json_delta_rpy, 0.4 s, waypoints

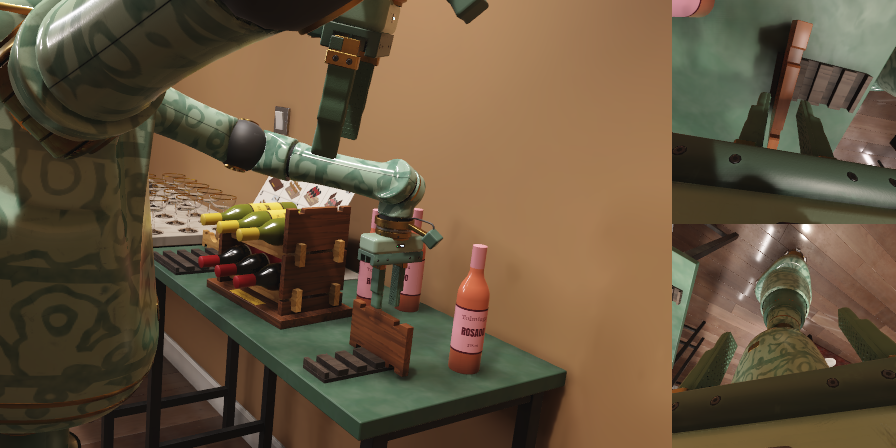R 277 -269 451, -9 12 -99, -48 -88 -7, 110. L 571 220 123, 0 0 -100, -97 -26 0, 30. Base. Camera 69 -852 495, 34 92 -20, 94 -33 9

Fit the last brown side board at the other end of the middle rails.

{"right": {"position": {"x": 0.0, "y": 0.1, "z": 0.0}}, "left": {"position": {"x": -0.3, "y": 0.1, "z": -42.1}, "rotation": {"roll": 0.2, "pitch": -0.3, "yaw": 0.0}}, "base": {"forward": 0.1, "left": 0.1, "turn_left": 0.0}}
